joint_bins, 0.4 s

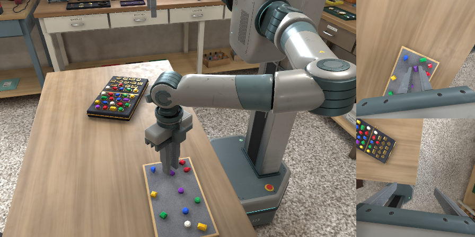R joints 121 52 -94 122 -63 97 -109, 459 -248 259, 0 0 -100, 0 -100 0, 128. L joints 103 75 -109 104 -88 83 -29, 521 520 37, 0 0 -100, -83 -55 0, 21. Torso joints 663. Base. Camera 615 1064 629, -17 -78 -60, -98 21 0

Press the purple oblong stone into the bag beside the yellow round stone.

128 128 128 128 128 128 128 255 125 128 128 128 127 125 128 42 128 128 128 128
